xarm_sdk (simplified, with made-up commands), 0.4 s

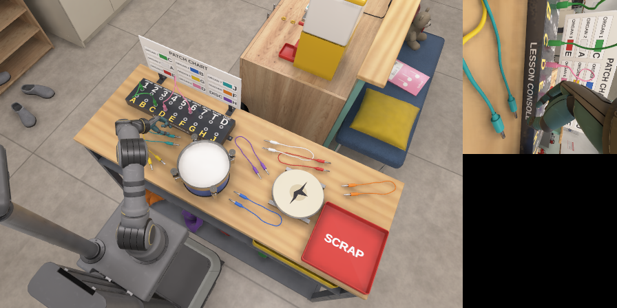R 508 219 61, 21 -67 -71, 95 30 0, 13, tips 12 22 105, 13 57 106, 5 37 63. Base. Camera 10 -379 1259, 39 22 -89, 48 -88 0
arm.set_servo_cartesian([508.5, 219.4, 61.2, -179.7, 44.9, 107.8])
arm.set_gripper_position(134)
arm.move_thumb(12.4, 21.7, 104.7)
arm.move_index(12.8, 57.4, 105.6)
arm.move_middle(5.5, 36.6, 62.7)
base.move(0.0, 0.0, 0.0)

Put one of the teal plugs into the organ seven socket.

arm.set_servo_cartesian([510.1, 217.7, 18.8, -179.7, 45.0, 108.3])
arm.set_gripper_position(130)
arm.move_thumb(12.3, 21.5, 104.7)
arm.move_index(12.4, 57.2, 105.5)
arm.move_middle(5.5, 36.6, 62.2)
base.move(0.0, -0.1, 0.0)
